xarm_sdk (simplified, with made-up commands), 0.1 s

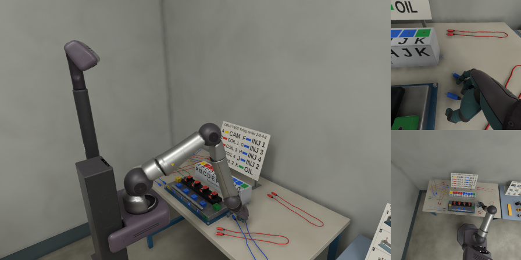R 552 -66 21, 0 54 -84, 90 -37 -24, 45, tips 14 5 122, 15 87 122, 6 44 74, -10 40 66, -21 39 60. Base. Camera -254 -831 903, 56 76 -32, 80 -60 -4
arm.set_servo_cartesian([552.0, -66.2, 21.5, -163.8, -29.1, 59.4])
arm.set_gripper_position(396)
arm.move_thumb(13.6, 5.5, 121.8)
arm.move_index(15.5, 86.9, 122.5)
arm.move_middle(5.9, 43.5, 74.4)
arm.move_ring(-10.0, 40.2, 66.2)
arm.move_little(-21.5, 38.8, 59.8)
base.move(0.0, 0.0, 0.0)

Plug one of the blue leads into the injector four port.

arm.set_servo_cartesian([560.5, -69.9, 20.8, -163.8, -29.1, 59.3])
arm.set_gripper_position(343)
arm.move_thumb(15.1, 10.5, 116.3)
arm.move_index(16.0, 80.3, 112.5)
arm.move_middle(5.9, 43.5, 74.5)
arm.move_ring(-10.0, 40.2, 66.3)
arm.move_little(-21.2, 38.8, 60.1)
base.move(0.0, 0.2, 0.0)
